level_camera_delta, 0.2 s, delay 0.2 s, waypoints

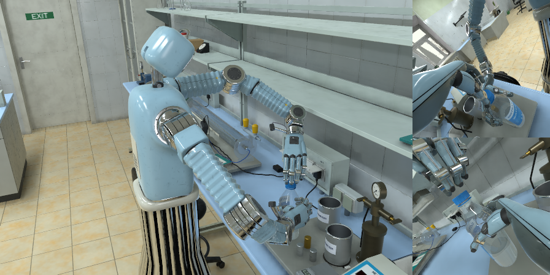R 275 792 1246, -39 28 87, 91 0 41, 84, tips 16 38 129, 25 137 127, 7 140 127, -11 140 122, -27 136 106. L 276 663 1243, 0 100 1, 22 0 98, 56, tips 16 -53 128, 25 -125 127, 6 -126 128, -11 -126 122, -27 -129 106. Camera 927, -2 37 93, 100 5 0

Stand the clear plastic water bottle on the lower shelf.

R506433500500500500485t501511501i499486502m500490500r500497500l500500500 L423486490500501500499t501500500i500500500m500499500r499500500l500500500
